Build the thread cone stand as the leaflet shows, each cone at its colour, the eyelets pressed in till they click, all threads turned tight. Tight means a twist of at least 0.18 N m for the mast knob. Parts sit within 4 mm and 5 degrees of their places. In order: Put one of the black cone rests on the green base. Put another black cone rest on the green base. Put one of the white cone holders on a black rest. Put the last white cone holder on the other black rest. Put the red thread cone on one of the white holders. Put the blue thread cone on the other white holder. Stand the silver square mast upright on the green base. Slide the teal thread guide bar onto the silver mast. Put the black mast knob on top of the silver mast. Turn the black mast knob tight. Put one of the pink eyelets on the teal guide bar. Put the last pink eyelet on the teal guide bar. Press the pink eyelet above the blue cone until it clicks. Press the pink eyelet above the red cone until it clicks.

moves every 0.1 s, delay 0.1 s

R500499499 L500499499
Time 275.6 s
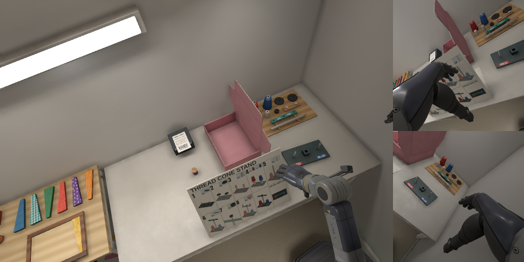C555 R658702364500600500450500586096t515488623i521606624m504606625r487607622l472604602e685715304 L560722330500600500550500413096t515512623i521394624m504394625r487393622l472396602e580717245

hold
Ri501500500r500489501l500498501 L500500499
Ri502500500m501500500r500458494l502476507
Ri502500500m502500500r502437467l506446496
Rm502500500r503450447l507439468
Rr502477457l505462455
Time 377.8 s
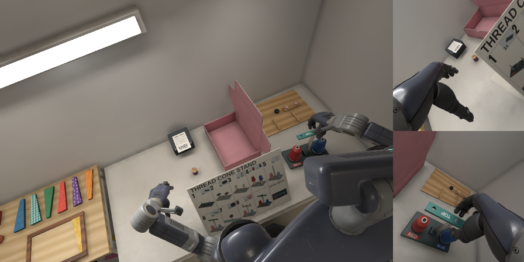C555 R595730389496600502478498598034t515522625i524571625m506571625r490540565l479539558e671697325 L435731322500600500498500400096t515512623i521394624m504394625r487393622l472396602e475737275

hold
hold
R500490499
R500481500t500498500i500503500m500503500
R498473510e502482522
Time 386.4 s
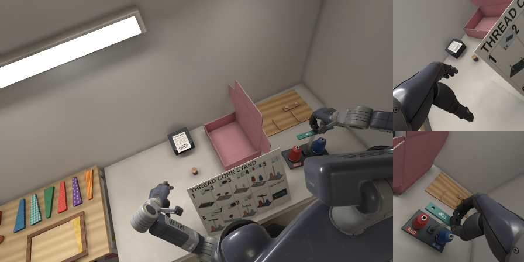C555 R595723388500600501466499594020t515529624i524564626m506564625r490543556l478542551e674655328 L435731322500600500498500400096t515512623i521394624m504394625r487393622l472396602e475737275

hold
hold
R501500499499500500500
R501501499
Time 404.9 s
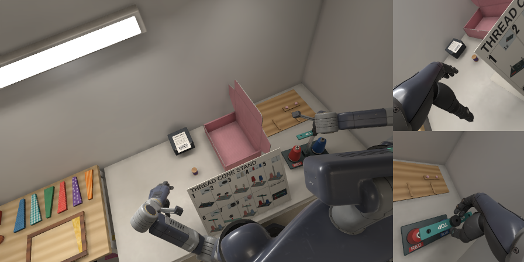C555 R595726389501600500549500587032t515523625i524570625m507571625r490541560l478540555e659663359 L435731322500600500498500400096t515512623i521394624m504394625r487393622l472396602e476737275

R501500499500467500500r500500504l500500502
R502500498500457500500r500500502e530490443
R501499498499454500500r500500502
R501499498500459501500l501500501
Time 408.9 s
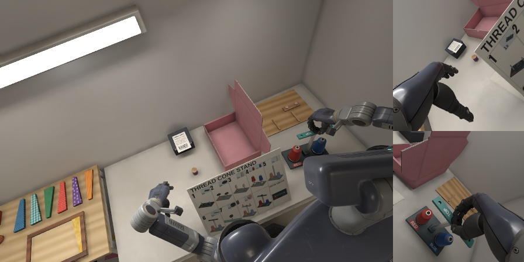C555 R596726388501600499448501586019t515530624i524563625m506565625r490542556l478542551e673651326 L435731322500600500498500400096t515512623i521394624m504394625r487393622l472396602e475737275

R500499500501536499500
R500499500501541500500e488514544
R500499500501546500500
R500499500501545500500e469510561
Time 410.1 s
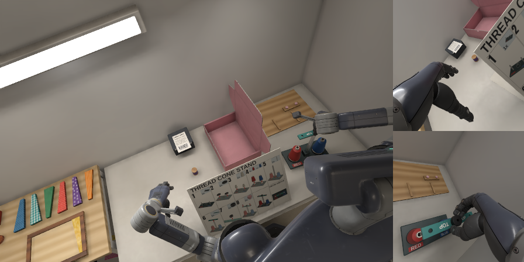C555 R596726388501600500550500587026t515527625i524567625m507569626r490542556l478542551e658661360 L435731321500600500498500400096t515512623i521394624m504394625r487393622l472396602e476737275

Rt500497499l501497504
R500499498500496500500r500499506l501499505
R501500498500482500500r500499505e513493480
R501500499500468500500r500499504l500500503
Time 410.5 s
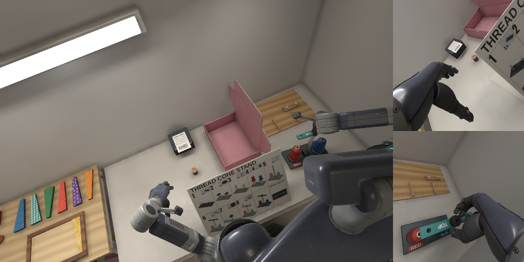C555 R595726389501600500544500590032t515523624i524570625m507570625r490540562l479539556e659661359 L435731322500600500498500400096t515512623i521394624m504394625r487393622l472396602e476737275

R501499499499458500500r500500502e531490445
R501499498499454501500r500500502l500500502e527488439
R501499498500458501500
R500499499500464501500
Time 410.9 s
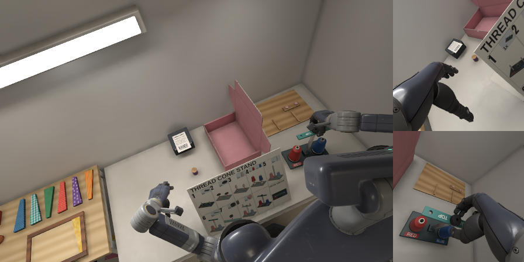C555 R596726388501600499485502599032t515523624i524570625m507571625r490540565l478539559e670656339 L435731321500600500498500400096t515512623i521394624m504394625r487393622l472396602e475738275

R500500500500467501500
R500500500500469501500e502492483
R501499500500470501500
R501499500501470500500
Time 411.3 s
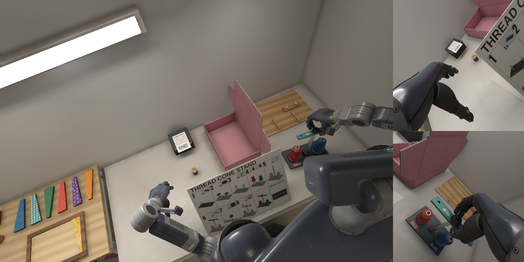C555 R595727388501600498440502580032t515523624i524570625m507571625r490540566l478539559e673651327 L435732322500600500498500400096t515512623i521394624m504394625r487393622l472396602e475737275

R501499500501469500500
R500499498500464500500
R500500498499460501500
R499500499499456501500
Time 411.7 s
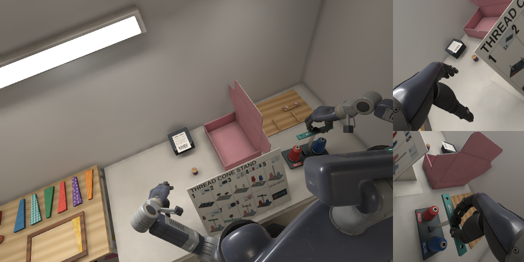C555 R596726389501600499406501535032t515523624i524570625m507571625r490540566l478539559e675665328 L435731321500600500498500400096t515512623i521394624m504394625r487393622l472396602e475737275

R499500499500451500500e490522537
R500499499500448500500
R500499499500447500500e479507548
R500500498500447500500
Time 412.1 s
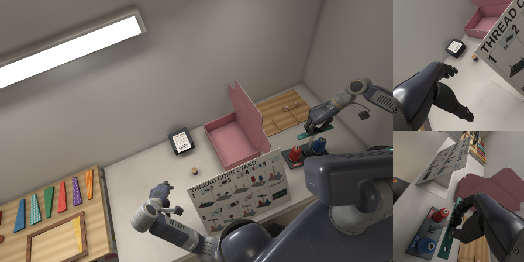C555 R596726389500600499408500461033t515523624i524570625m507571625r490540566l478539559e668673346 L435731322500600500498500400096t515512623i521394624m504394625r487393622l472396602e475738275

R500500498500448499500i499499500m500499500e472496546
R500499499500455499500t500504500i499495500m500496500
R500499499500465500500
R500500498500479500500i500495500m500496500
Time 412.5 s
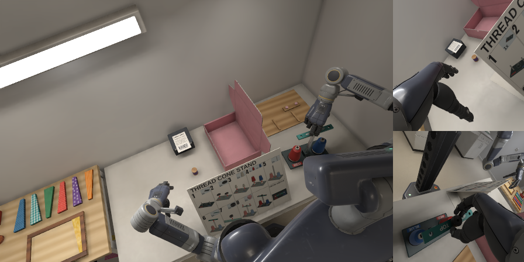C555 R595726389500600499447500415028t515525624i523567625m507568625r490540566l478539559e660672359 L435731322500600500498500400096t515512623i521394624m504394625r487393622l472396602e475738275

Rt500503500i500495500m500496500
R501499499t500503500m500496500
R501499499500502500500t500498500i500495500m500495500e500497500
R500499499500511500500t500503499i500498499m500499499e506497493
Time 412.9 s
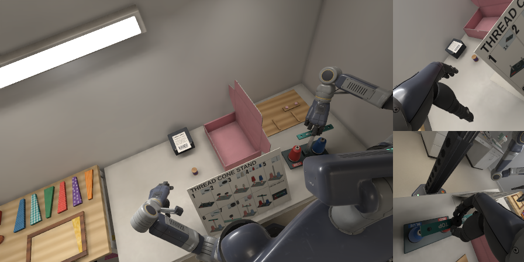C555 R596726388500600499458500409022t515526624i524562626m507564625r490540566l478539559e657672362 L435731321500600500498500400096t515512623i521394624m504394625r487393622l472396602e475737275

R500500499500522500500t501511497i500496498m499497498r500500498l501500498 Le500500500
R501500499501535500500t502519495i499495498m499495497r500500497e520503474
R501499499501546499500i499494498m499493497l501500497
R501499499501552500500m500492497r500500497e526500456
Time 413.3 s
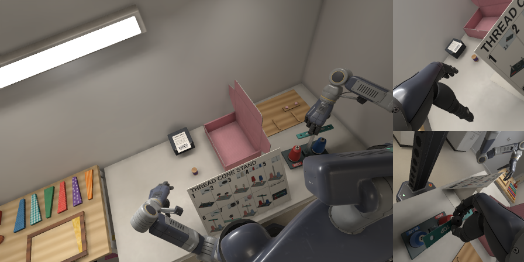C555 R596726389501600500420501440019t514529623i524562625m506564625r490540564l479540557e665673351 L435731322500600500498500400096t515512623i521394624m504394625r487393622l472396602e475737275

R500499499501553500500i499492498r500500497l501500498e524495453
R501499499501553500500l500500498e520489453
R500499499501553500500r500500497l500500498
R500499499501549500500e509473465
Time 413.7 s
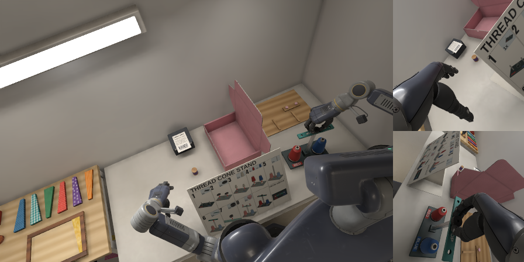C555 R596726389501600499400501506019t514529624i524561625m506564625r490540561l479540555e673671337 L435731321500600500498500400096t515512623i521394624m504394625r487393622l472396602e476737275

R500499499501543500500t503515496i498493498r500501497l500501498
R500499499501539500500e496452488
R500500498500535500500e494461496
R500500498500532500500r500501498l500501498e497488501
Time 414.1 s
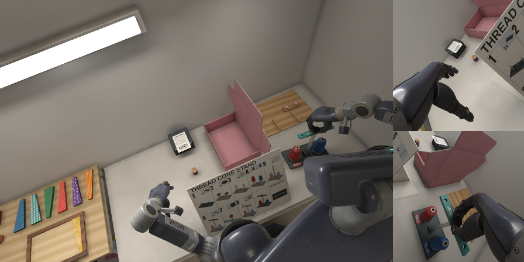C555 R596726389502600500423501564019t515529624i523561625m506564625r490541558l478541553e674656326 L435731322500600500498500400096t515512623i521394624m504394625r487393622l472396602e475737275

R500499498500531500500e501506504
R500499499500533500500
R500500500501536500500r500502499
R500499501501538500500
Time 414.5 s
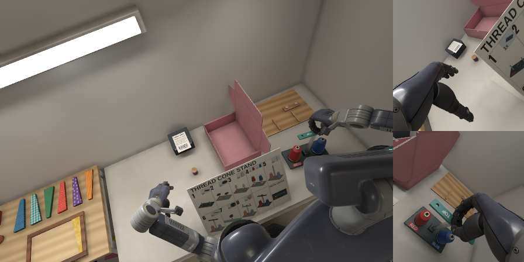C555 R596727388501600499461502592019t515529624i523561625m506564625r490541556l478541551e674654328 L435731322500600500498500400096t515512623i521394624m504394625r487393622l472396602e475737275

R500499501501542500500e487513547
R500499500501547500500
R500499500501544499500e468508561
R500499500500537499500
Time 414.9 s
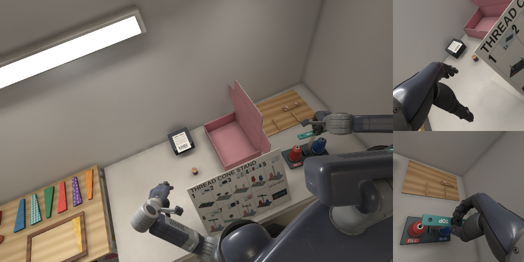C555 R595726388500600500524500597019t515529624i523561625m506564625r490543556l478541551e668661346 L435731322500600500498500400096t515512623i521394624m504394625r487393622l472396602e475738275

R500499499500524499500t501507499i500497499m500496499
Rt500499500i500501500m500501500
Rt500498500i500502500m500502500
Rt500497500i500503500m500503500
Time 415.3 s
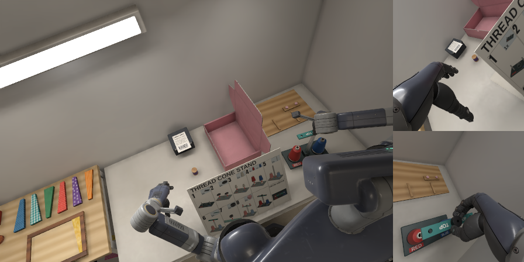C555 R595726389501600500550500587022t514527624i524562625m506565625r490543556l478541551e659663360 L435731322500600500498500400096t515512623i521394624m504394625r487393622l472396602e475737275

Rt500497500i500504500m500503500
Rt500497500m500503500
Ri500506500r500498504l500500503
Rm500502500r500499504l500499503
